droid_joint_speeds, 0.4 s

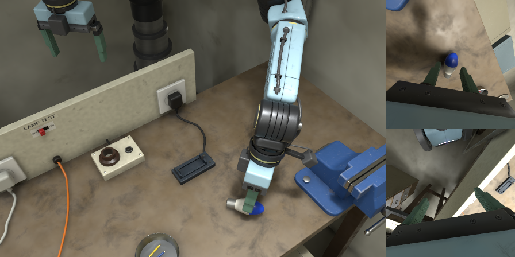R joints 94 17 -83 95 -85 97 -101, 421 -19 229, 0 0 -100, 0 100 0, 110. L joints 84 38 -106 41 109 -61 -99, 617 413 47, 20 -11 -97, 97 -13 22, 47. Torso joints 231. Camera 1029 400 731, -64 -16 -75, -21 98 -4

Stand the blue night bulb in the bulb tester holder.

[0.00, 0.00, 0.00, 0.00, 0.00, 0.00, 0.00, 0.00, -0.15, -0.15, 0.08, -0.29, 0.04, 0.03, -0.14, 0.57, 0.000]
